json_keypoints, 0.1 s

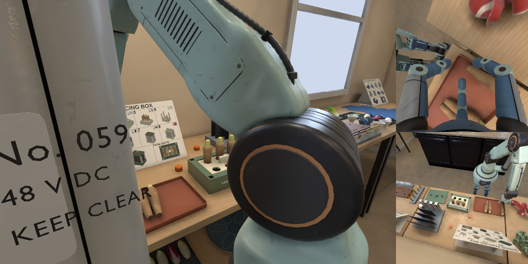R 322 210 65, -27 18 -95, 96 0 -27, 47, tips 0 -32 147, 28 16 147, -27 16 147. Base. Camera -134 198 449, 80 -50 -34, -53 -84 0
{"arm": {"points": [353.8, 188.4, 178.7, 289.3, 209.6, 74.2, 354.1, 209.5, 55.9], "thumb": [0.0, -31.7, 146.6], "index": [27.6, 15.6, 146.9], "middle": [-27.4, 15.7, 147.0]}, "base": [0.0, 0.0, 0.000]}

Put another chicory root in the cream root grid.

{"arm": {"points": [354.8, 190.8, 178.7, 290.7, 210.1, 73.6, 355.3, 209.7, 55.6], "index": [27.2, 15.4, 146.9], "middle": [-27.3, 15.7, 147.1]}, "base": [-0.1, -0.2, 0.000]}
